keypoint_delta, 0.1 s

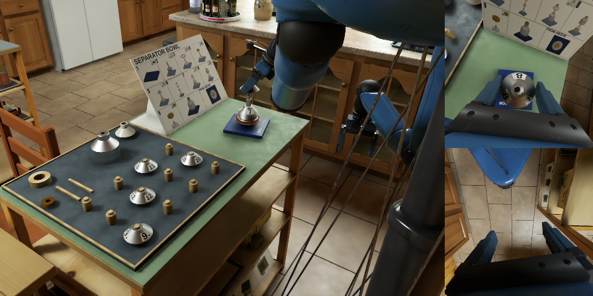R 486 701 1134, 0 100 -2, -93 1 37, 94. L 105 526 1284, -52 83 21, 38 0 92, 70. Base. Camera 1579, 1 53 85, 100 -2 0

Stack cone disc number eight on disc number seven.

R500500500 L500504500496500491504500510 B500500500
